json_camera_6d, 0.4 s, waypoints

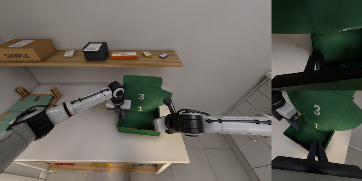R 99 166 547, -26 25 93, 94 -14 30, 10. L -92 181 647, 0 72 69, 99 7 -7, 15. Base. Head 0 44. Camera 1375, 0 -72 -69
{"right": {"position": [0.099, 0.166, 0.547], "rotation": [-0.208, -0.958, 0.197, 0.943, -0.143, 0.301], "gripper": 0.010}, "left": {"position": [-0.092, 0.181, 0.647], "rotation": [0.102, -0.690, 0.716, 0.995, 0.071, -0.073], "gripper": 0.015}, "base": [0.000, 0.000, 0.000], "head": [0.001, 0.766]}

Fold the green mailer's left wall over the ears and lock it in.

{"right": {"position": [0.070, 0.176, 0.522], "rotation": [-0.287, -0.943, -0.168, 0.840, -0.332, 0.428], "gripper": 0.010}, "left": {"position": [-0.094, 0.178, 0.644], "rotation": [0.102, -0.691, 0.716, 0.995, 0.071, -0.073], "gripper": 0.007}, "base": [0.000, 0.000, 0.000], "head": [0.002, 0.767]}
